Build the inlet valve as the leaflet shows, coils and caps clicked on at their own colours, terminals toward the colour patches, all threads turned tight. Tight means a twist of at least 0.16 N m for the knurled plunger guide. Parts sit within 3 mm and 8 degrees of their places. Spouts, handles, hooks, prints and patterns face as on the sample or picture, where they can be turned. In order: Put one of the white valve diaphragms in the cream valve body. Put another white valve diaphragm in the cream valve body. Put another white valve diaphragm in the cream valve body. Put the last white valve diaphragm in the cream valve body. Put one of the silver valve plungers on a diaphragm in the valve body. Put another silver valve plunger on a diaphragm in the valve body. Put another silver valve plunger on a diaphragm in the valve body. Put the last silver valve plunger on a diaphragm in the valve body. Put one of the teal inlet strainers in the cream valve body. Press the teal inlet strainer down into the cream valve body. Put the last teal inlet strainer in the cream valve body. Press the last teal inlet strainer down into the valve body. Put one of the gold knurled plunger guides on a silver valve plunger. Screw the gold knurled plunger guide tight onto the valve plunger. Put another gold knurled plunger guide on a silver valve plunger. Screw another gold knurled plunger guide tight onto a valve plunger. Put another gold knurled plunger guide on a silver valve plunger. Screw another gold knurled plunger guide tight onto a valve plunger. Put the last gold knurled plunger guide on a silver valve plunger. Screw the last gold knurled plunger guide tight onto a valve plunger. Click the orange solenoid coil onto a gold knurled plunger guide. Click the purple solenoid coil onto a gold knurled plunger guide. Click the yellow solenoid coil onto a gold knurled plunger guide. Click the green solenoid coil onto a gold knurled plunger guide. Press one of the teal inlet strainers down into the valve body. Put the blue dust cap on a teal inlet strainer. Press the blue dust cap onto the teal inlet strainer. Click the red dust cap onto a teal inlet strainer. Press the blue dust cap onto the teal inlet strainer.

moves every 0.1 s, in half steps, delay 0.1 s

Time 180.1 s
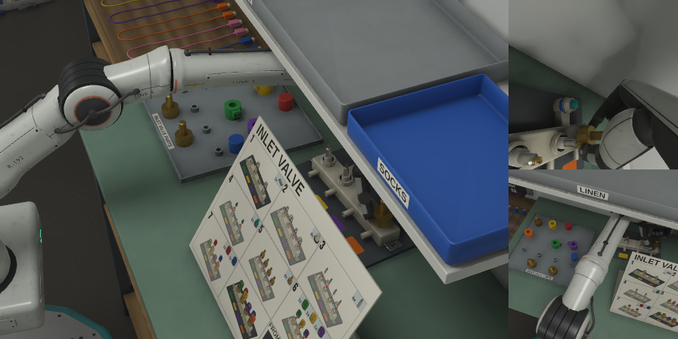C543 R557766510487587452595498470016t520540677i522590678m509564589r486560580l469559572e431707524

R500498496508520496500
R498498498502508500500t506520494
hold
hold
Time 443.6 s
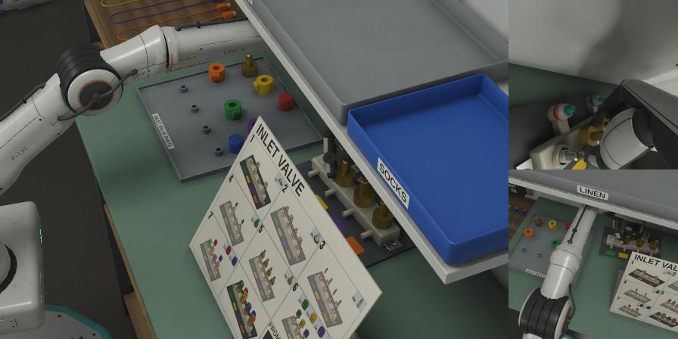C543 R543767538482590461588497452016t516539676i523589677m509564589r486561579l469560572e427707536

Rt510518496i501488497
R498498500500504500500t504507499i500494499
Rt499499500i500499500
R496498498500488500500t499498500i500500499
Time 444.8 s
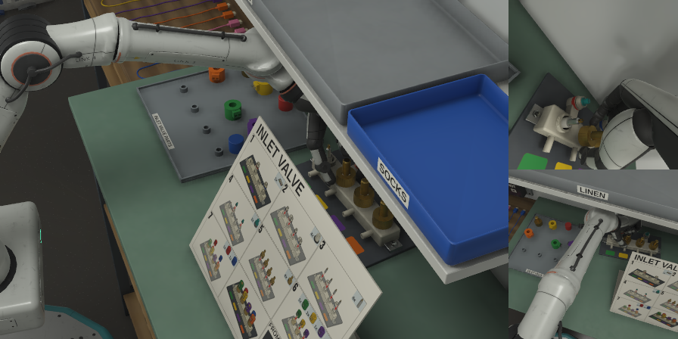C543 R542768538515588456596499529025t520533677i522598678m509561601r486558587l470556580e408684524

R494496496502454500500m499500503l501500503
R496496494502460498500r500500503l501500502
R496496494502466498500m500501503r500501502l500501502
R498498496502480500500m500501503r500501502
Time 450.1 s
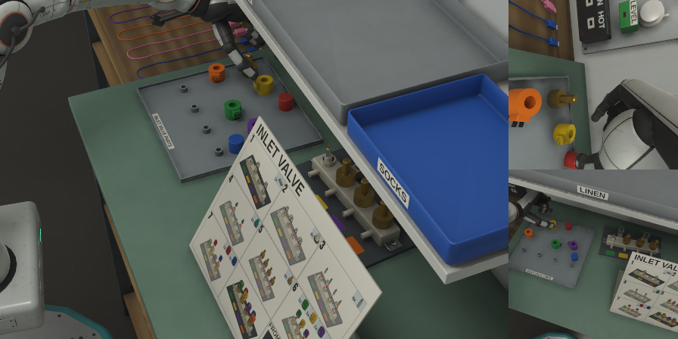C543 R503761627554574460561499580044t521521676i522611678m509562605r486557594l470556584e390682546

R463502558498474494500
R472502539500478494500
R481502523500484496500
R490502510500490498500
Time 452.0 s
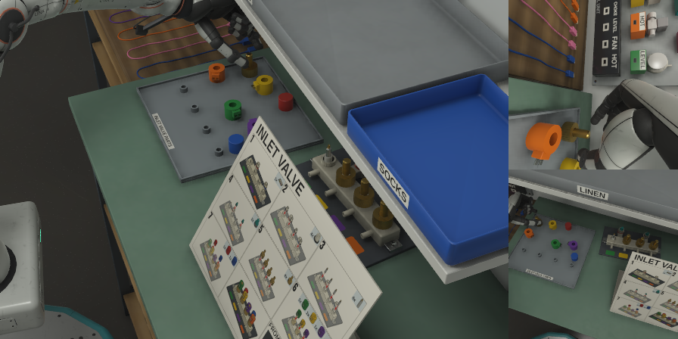C543 R495767641565570470543499590032t521529677i521604678m509562605r486557594l470556584e387683549

R496532498t500504500i500495500
R496524498t500501500i500499500m500500501
R496516498t500507499i500493499m500500498r500500498l500500499
R498506500t500501500i500498500m500501500r500499500l500499500
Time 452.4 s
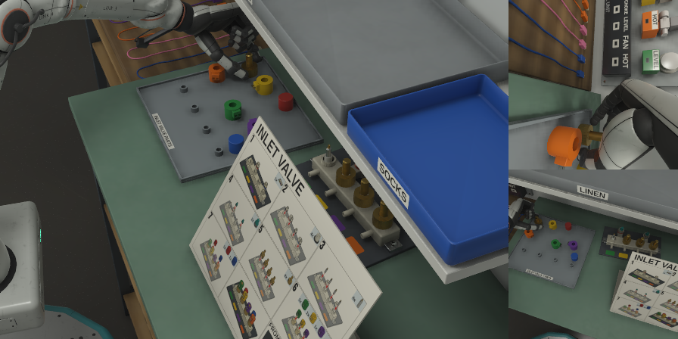C543 R495775641565570470543499590029t521531677i522602678m509561605r486557594l470556584e389684551

R498500498t500502500i500497500
Rt501507499i501493499m500500497r500501497l501500498
Rt500501500i500498500m500500501r500501500l501500500
Ri499500500r500500501
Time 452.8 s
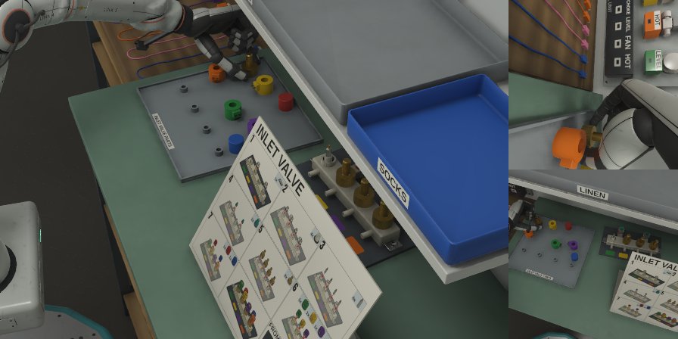C543 R495776642565570470543499590022t522536676i522596678m509562604r486557593l470555584e389685551

R500498498502502500500i499498501l500500502
hold
R498498498500502500500t500499500i500495500
R498498498500504500500i500494500
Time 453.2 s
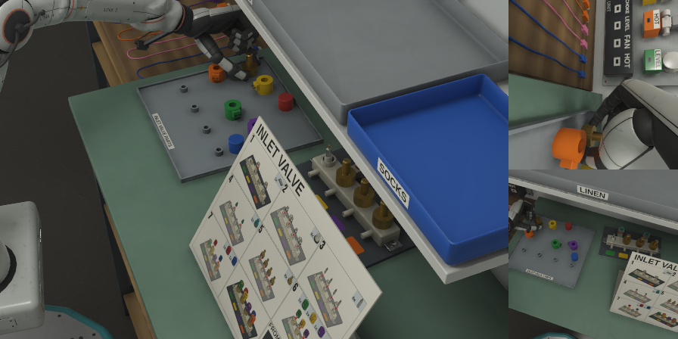C543 R495776642564570470544498590021t521535676i522594678m509562605r486557594l470555585e389685551

R500498498500504500500t500505499i500494498m500500499r500500499l500500499
Rt501511498i501490497m500500496r500500496l501500496
R500498498500502500500t501513498i502489497m500499495
R498496500500504500500m500500495r500500496l501501496
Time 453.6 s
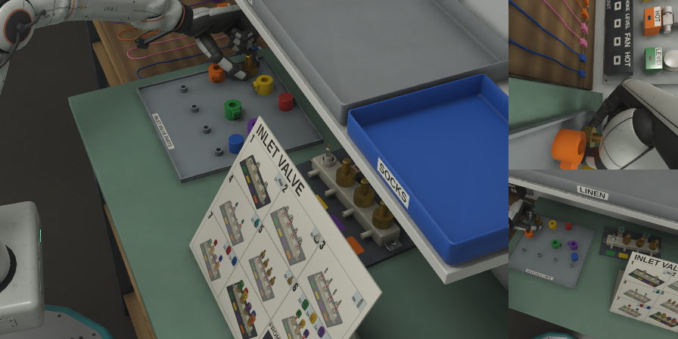C543 R495776641564570469546498589018t521536676i522590678m509562603r486557591l470555582e389685552

Rt501513498i501488497m500500495r500500496l501501496
R500498498500502500500t501513497i501487496m500500496r500500496
R500494498m500500496r500501496l500501497
R500490496m500500496r500501496l500501497
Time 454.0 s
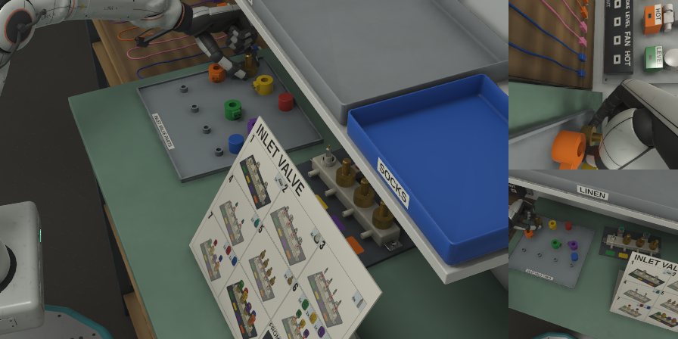C543 R495776642563571467548499588017t522538676i521590678m509562597r486557586l470556578e389686553

R502478492m500500496r499501496l500501497
R505464484500502500500m500500496r499501497l500501497
R512450467502506500500t500514497i502486496m500501496r499502498
R522444447502510500500r500502498l500501498
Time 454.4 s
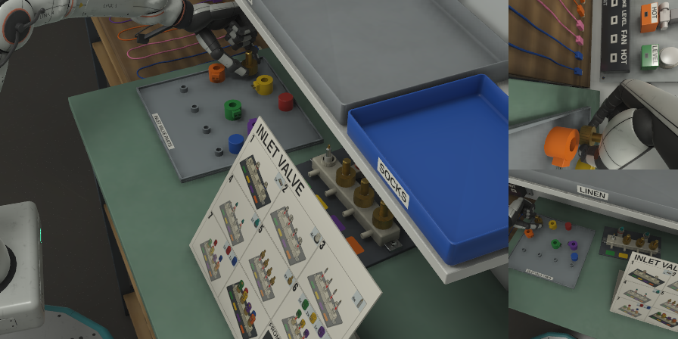C543 R495772640563571467548499588017t522538676i522590678m509562592r486558582l470558574e388684551

R530446424500512502500m500502498l500501499
R538450408500514502500r500502499
R543460400500514502500
R545470398500514502500
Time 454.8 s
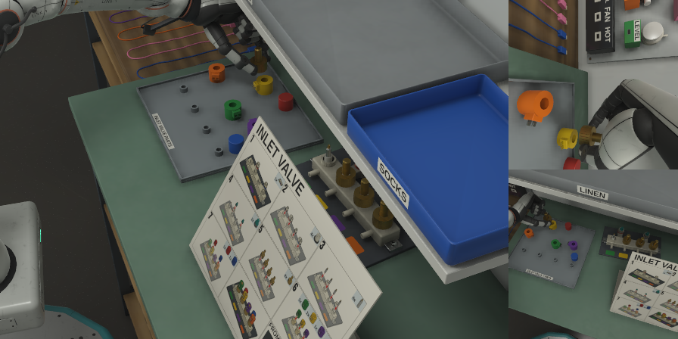C543 R503760622558571462557498582018t522538676i522590678m510564589r486560580l469559572e387678540

R545484396500514500500
R547490392498512498500
R547496392498512498500
R549498392498512498500
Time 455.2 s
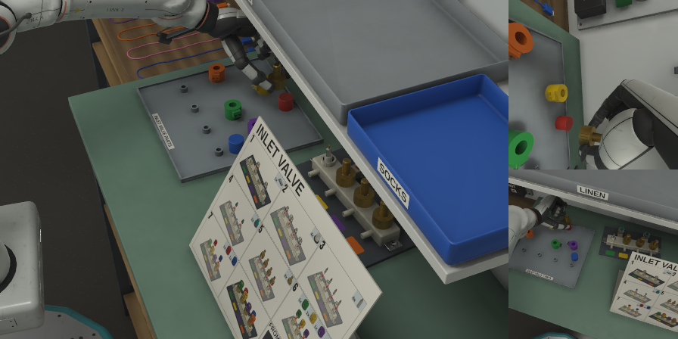C543 R512757602555572457563498578018t522538676i522590678m510564589r486561580l469559572e387676534

R547498394498512498500
R549494396498512498500
R549488396498512498500
R547486398498510498500
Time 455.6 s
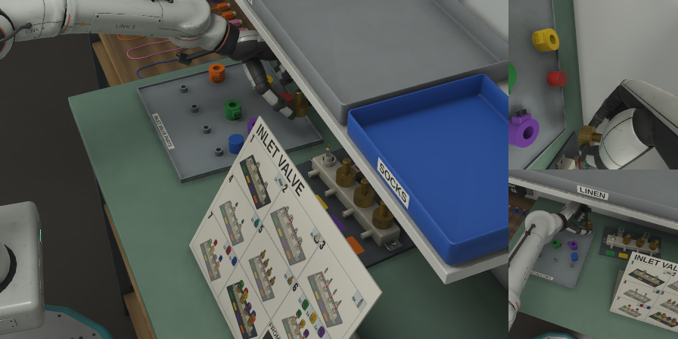C543 R523757578551571452570498572018t522538676i522590678m510564589r486561580l469559572e388674528

R542484410500510498500
R536486424500510500500
R525490445
R516494463498504498500
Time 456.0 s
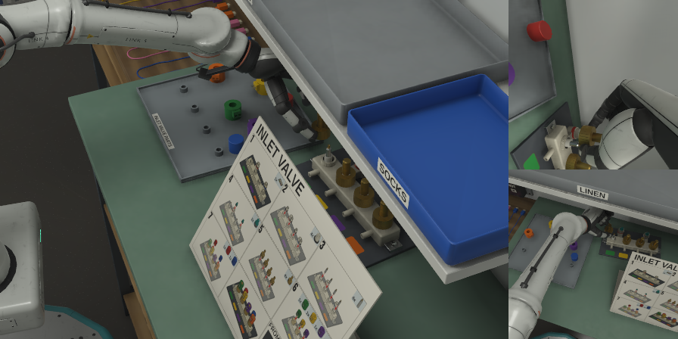C543 R532755558548571448575498566018t522538676i522590678m510564589r486561580l469559572e391674523

R507496482
hold
R498496500500500500500
hold
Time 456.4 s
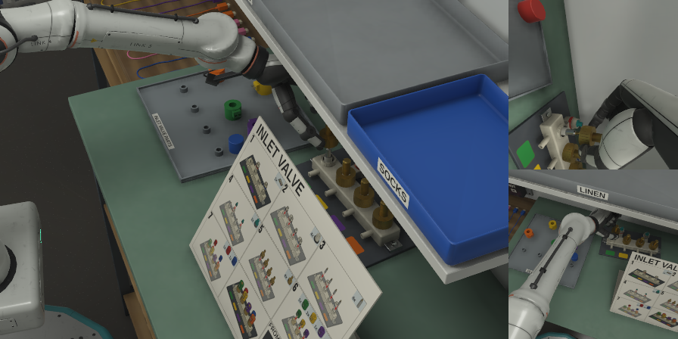C543 R535754553547570447576499565018t522538676i522590678m510564589r486561580l469559572e392675522

hold
hold
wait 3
Rt499515496
hold
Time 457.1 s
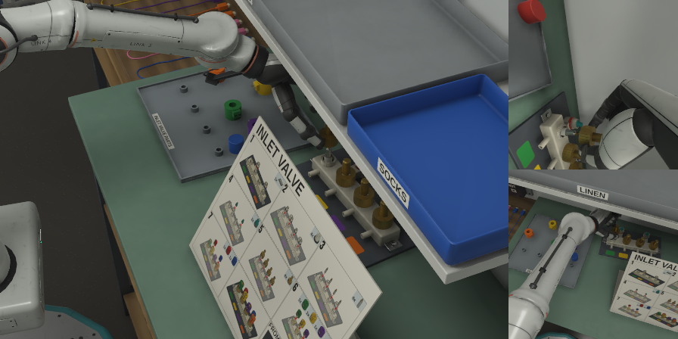C543 R535754553547570447576499565018t522538676i522590678m510564589r486561580l469559572e392675522

hold
R500502500500500502500t500517496i503483495
R502506500500500504500t501518496i503482495
R502506498500500504500
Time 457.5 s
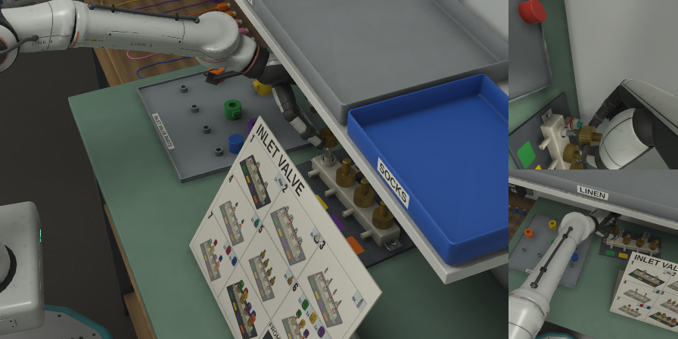C543 R535755553546571447576500565018t521538676i522590678m510564589r486561580l469559572e392675523

R500504498
R498510498
R498516498
R498522498
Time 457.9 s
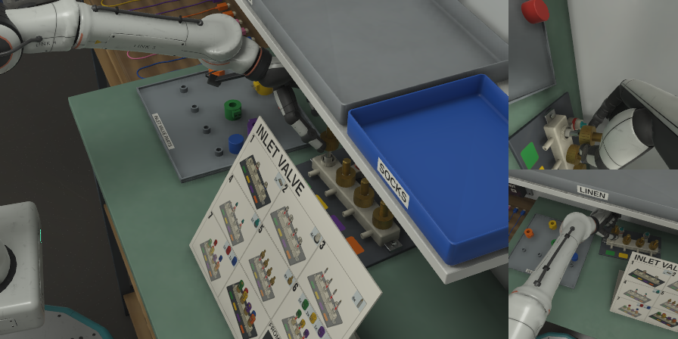C543 R535757553545572447576501565017t521539676i522590678m510564589r486561580l469559572e393675523

R498526498
R498528498
R498526498
R498520498
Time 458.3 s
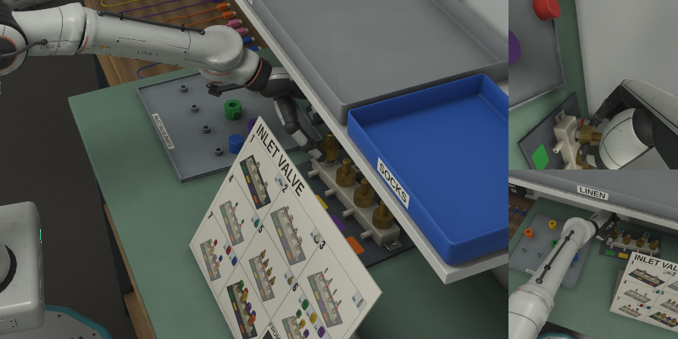C543 R535764553545572447576501565017t521539676i522590678m510564589r486561580l469559572e395676524

R498514500500502500500
R500504500500514500500
R504500502500530500500
R508500504498546500500
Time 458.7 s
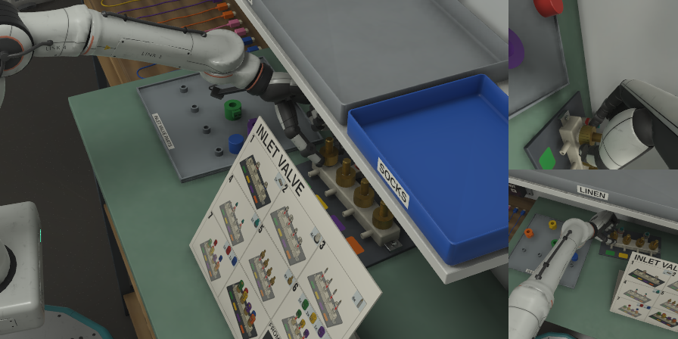C543 R535766553541572444581500559018t521538676i522590678m510564589r486561580l469559572e397677525

R510498502498558500500
R510498502498564498500
R510498502498564498500
R508500500498558500500
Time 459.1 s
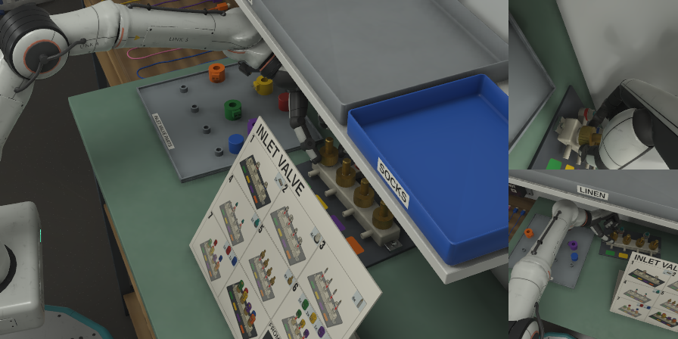C543 R536766553513572432598500519018t521537676i522589678m510564589r486561580l469559572e407687535

R506500500496548500500
R506498498496544500500
R506498498498538500500
R504498498498532500500
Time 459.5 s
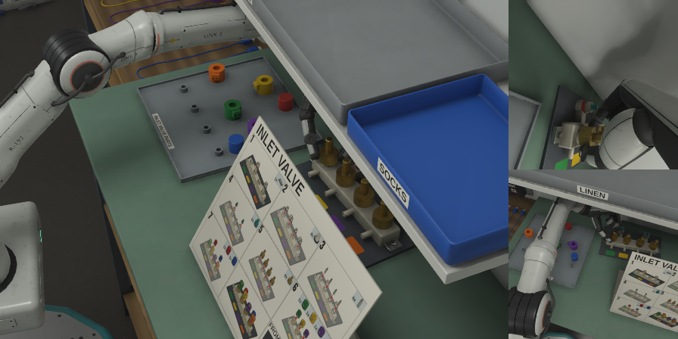C543 R536766553486572432598500479018t521537677i522589678m510564589r486561580l469559572e423709547

R502500498498522502500
hold
hold
Rt502520495i502484495
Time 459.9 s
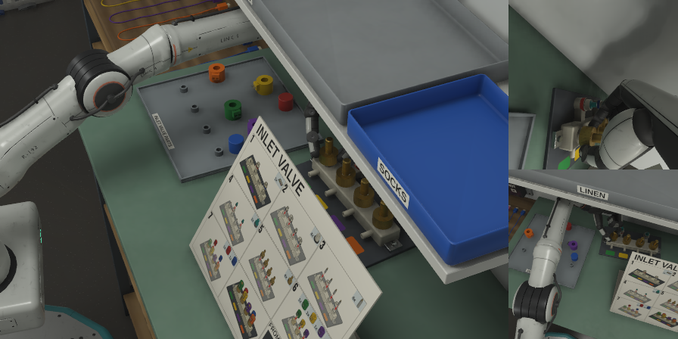C543 R536766553479571433595500470018t520537676i522589678m510564589r486561580l469559572e428718549

R498500498500500500500t502518496i502485496
Rt501508498i501493498
R498498498500502502500t500499500i501500500
R498498498502494500500i500501500
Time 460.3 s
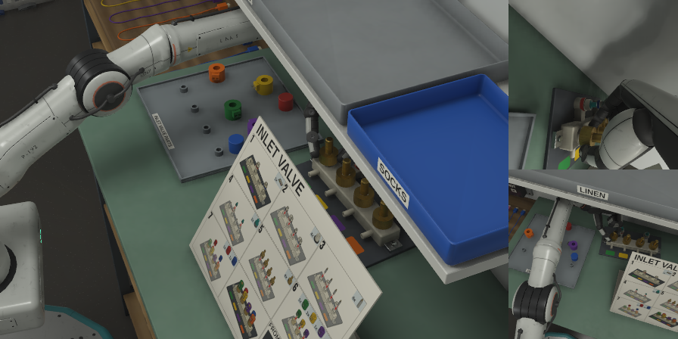C543 R536766553479571433595500470019t520537676i521590678m510564589r486561580l469559572e428718549

R496498498504484500500t500498500i500501500
R492494498506476498500t501498500i500502500
R494496498508472498500t500496500i500503500
R492494496512464497500t501498500i500506500m500498507r500499502l501497504
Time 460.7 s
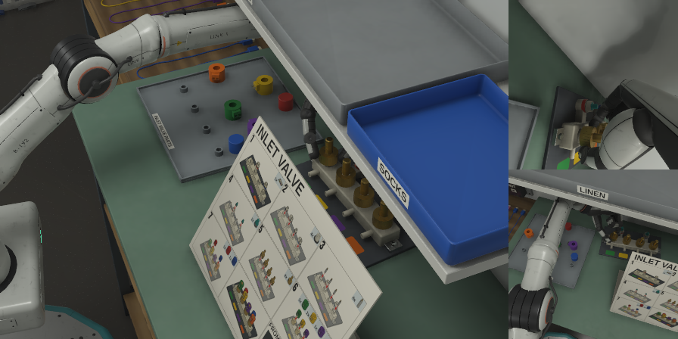C543 R536766553488573432598500482023t520534677i522592678m510564589r486561580l469559572e423708546

R490494494514458499500t501501500m499499508r500497509l501496505
R488494495514454499500m499500508r500498506l500499506
R490494496516450499500i499501500m500501506l500499504
R490494494518446503500m500500503r500500503
